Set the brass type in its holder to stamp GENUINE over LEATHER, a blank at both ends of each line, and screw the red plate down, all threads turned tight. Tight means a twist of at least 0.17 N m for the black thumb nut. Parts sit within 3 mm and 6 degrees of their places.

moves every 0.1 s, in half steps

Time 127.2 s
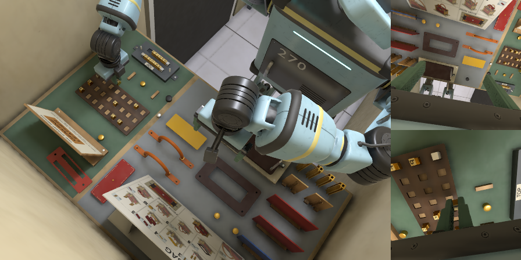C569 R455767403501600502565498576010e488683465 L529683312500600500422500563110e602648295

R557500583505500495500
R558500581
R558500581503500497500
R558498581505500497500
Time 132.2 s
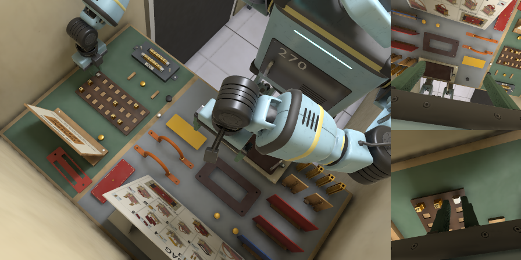C569 R433771412500600500564500576022e486685459 L529683312500600500422500563110e602647295

hold
hold
R502502501
hold
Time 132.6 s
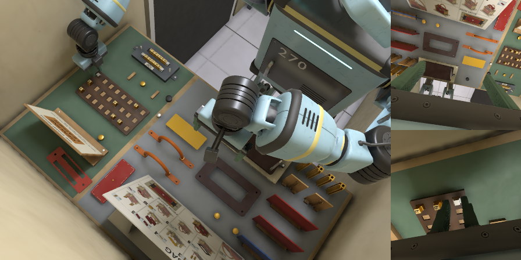C569 R433772412500600500564500576022e486685459 L529683312500600500422500563110e602647295

R500506500
R500508500
R502512501
R500512500
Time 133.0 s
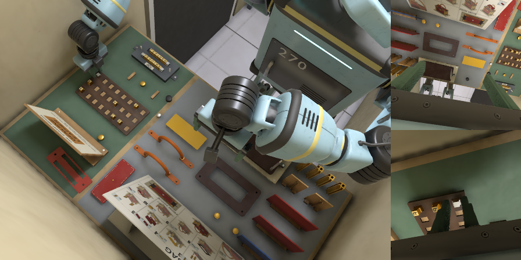C569 R433774412500600500564500577022e486686459 L529683312500600500422500563110e602647295

R500510500
R500508500
hold
R500502500
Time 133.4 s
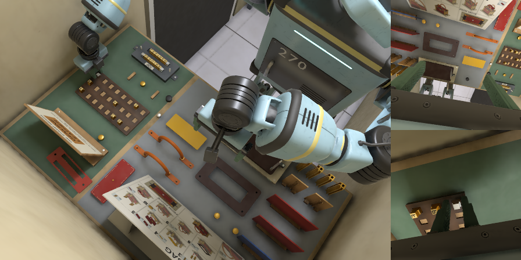C569 R433775412500600500564500577022e486687458 L529683312500600500422500563110e602647295

R500500500500500500478
hold
hold
hold
R500498500
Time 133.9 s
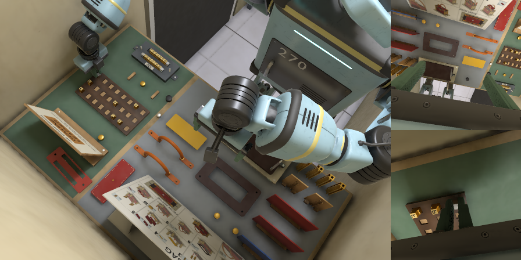C569 R433775412500600500564500577010e486687458 L529683312500600500422500563110e602647295

R500486500
R502470501
R514462510501500498500
R529462521
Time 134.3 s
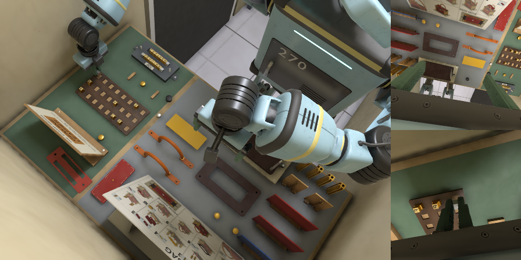C569 R435770413500600500564500577010e486684461 L529683312500600500422500563110e602647295

R553476534503500497500
R574492548
R584500555504500495500
R588500556505500495500
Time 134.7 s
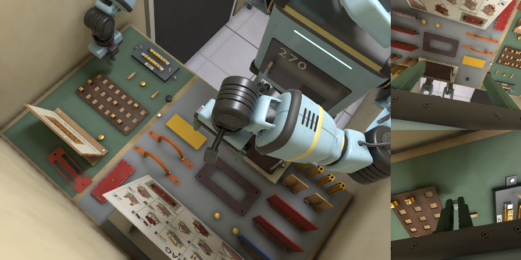C569 R449767423502600502564497576010e492677474 L529683312500600500422500563110e602647295

R588500556505500495500
R585500558505500495500
R584500555504500495500
R581500552504500495500e538468540
